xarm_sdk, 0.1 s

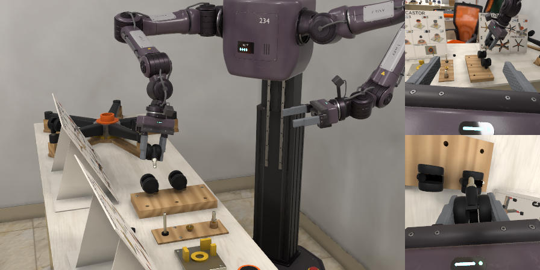R 549 -140 139, 33 6 -94, 85 -46 27, 50. L 379 243 279, 61 -78 -15, -79 -61 -2, 110. Base. Camera 1846 832 735, -81 -49 -31, -52 85 0
right.set_servo_cartesian([549.1, -140.3, 139.3, 164.3, -11.4, 64.8])
right.set_gripper_position(383)
left.set_servo_cartesian([379.3, 242.8, 279.0, -172.5, -81.6, -59.5])
left.set_gripper_position(850)
base.move(0.0, 0.0, 0.0)

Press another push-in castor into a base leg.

right.set_servo_cartesian([547.1, -191.8, 148.3, 168.4, -15.0, 42.6])
right.set_gripper_position(290)
left.set_servo_cartesian([379.2, 242.4, 279.1, -172.1, -81.5, -59.9])
base.move(0.1, 0.2, 0.0)
